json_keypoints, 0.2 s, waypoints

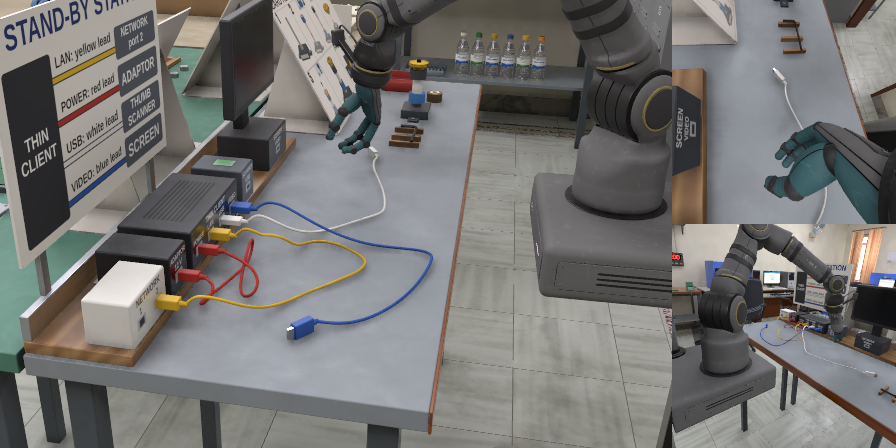R 503 -90 91, 63 27 -73, -55 -51 -66, 22, tips 13 22 104, 18 57 105, 3 57 105. Base. Camera 301 1201 552, 14 -89 -43, -99 -16 2
{"arm": {"points": [427.8, -122.1, 178.4, 514.7, -78.8, 104.7, 491.4, -100.3, 76.8], "thumb": [12.5, 21.9, 104.3], "index": [18.2, 56.9, 105.0], "middle": [3.2, 56.8, 105.2]}, "base": [0.0, 0.0, 0.000]}

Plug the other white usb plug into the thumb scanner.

{"arm": {"points": [415.6, -149.0, 189.8, 494.8, -126.8, 99.9, 466.7, -151.6, 79.2], "thumb": [12.7, 21.7, 104.3], "middle": [3.1, 57.3, 105.3]}}
